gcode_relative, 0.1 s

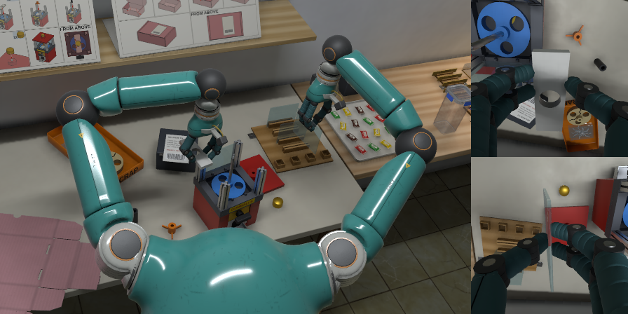R 535 -228 293, -3 6 -100, -52 85 7, 0, tips 0 -8 145, 12 7 146, -12 7 146. L 419 69 264, 4 2 -100, -51 86 0, 29, tips 0 24 145, 12 -23 146, -12 -22 146. Base. Camera -631 142 1318, 70 -11 -70, -3 -99 12

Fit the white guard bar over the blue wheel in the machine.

T2 G91 G1 X0.2 Y-22.0 Z4.7 A-0.2 B-0.4 C0.0 S14.3
